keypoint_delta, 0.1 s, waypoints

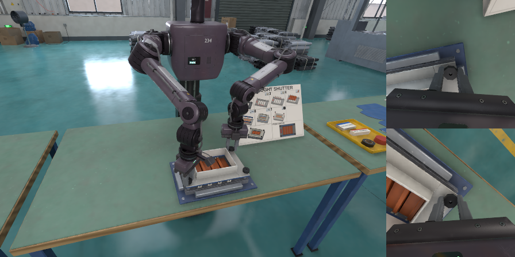R -2 573 531, 0 100 0, -54 0 -84, 26. L 196 575 736, 0 100 0, 100 0 -3, 26. Base. Camera 1449, 2 54 84, 100 -3 0

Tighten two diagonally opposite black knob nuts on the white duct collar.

R500501500496500467507500532 L500500499467501487533500516 B500500500
